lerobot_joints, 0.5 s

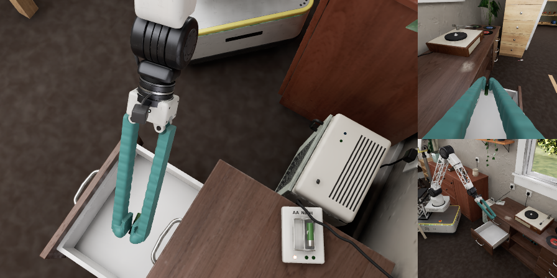R joints 26 29 121 10 -20 0, 941 -452 621, 65 -38 -65, -57 -82 -9, 10. Torso joints 100. Camera 1024 -309 1486, -26 7 -96, 23 97 1
{"j1.pos": 25.7, "j2.pos": 29.4, "j3.pos": 121.4, "j4.pos": 10.1, "j5.pos": -20.1, "j6.pos": 0.4, "grip.pos": 5, "t1.pos": 100.3}

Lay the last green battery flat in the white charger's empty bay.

{"j1.pos": 20.6, "j2.pos": 25.7, "j3.pos": 125.5, "j4.pos": -0.6, "j5.pos": -24.7, "j6.pos": 11.3, "grip.pos": 4, "t1.pos": 100.2}
